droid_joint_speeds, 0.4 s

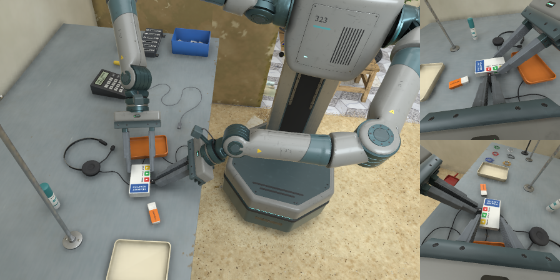R joints -38 108 4 115 48 -12 -132, 593 -470 29, 65 25 -72, 36 -93 0, 55. L joints 73 -12 -91 71 55 -37 -157, 610 -400 21, 27 -73 -62, -94 -35 0, 11. Torso joints 562. Camera 1069 -171 772, -65 -13 -75, -26 96 6

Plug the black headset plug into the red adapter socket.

[-0.01, -0.09, 0.10, 0.01, -0.06, -0.17, 0.04, 0.65, 0.03, 0.03, -0.05, 0.05, -0.01, 0.02, 0.07, 1.00, 0.000]
